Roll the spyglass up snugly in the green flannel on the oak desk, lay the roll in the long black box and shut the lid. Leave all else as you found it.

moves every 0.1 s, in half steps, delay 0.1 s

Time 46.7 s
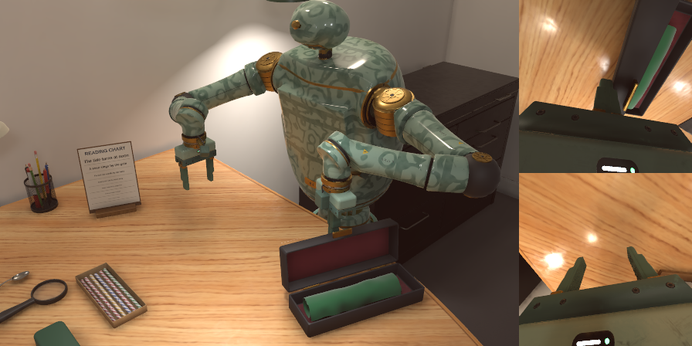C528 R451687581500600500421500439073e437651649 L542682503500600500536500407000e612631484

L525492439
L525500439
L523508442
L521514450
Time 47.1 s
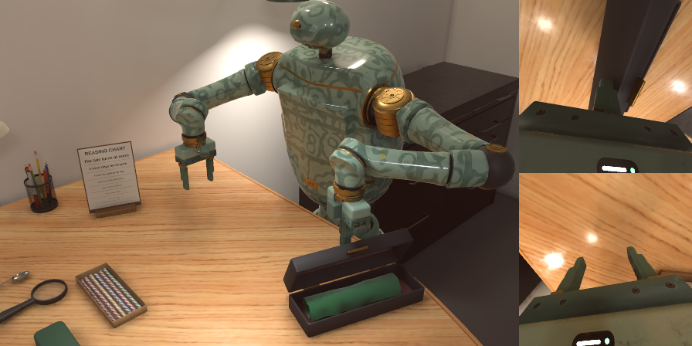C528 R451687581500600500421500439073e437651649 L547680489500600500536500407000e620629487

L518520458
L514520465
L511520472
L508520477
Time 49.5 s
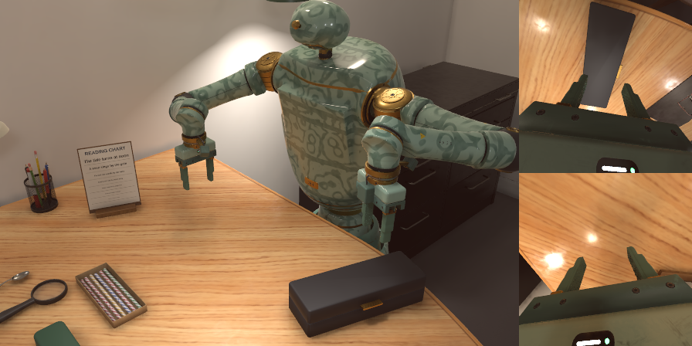C528 R451687581500600500421500439073e437651649 L561662479499600500536500407060e630622493

hold
hold
hold
hold
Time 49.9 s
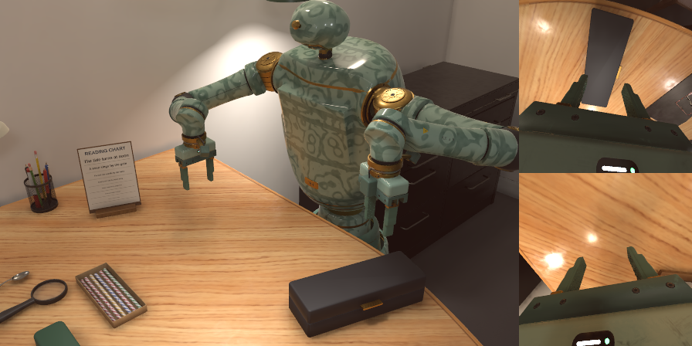C528 R451687581500600500421500439073e437651649 L561660479500600500536500407060e630622494

hold
hold
hold
hold
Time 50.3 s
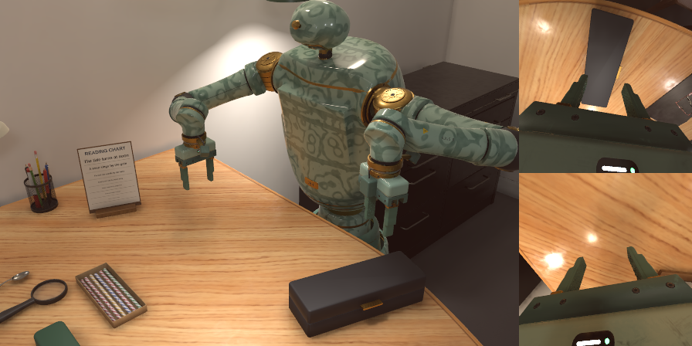C528 R451687581500600500421500439073e437651649 L561660479500600500536500407060e630622494

hold
hold
hold
hold
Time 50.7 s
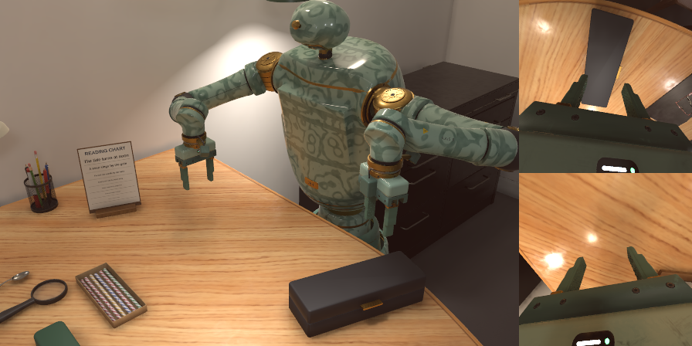C528 R451687581500600500421500439073e437651649 L561660479500600500536500407060e630622494

done
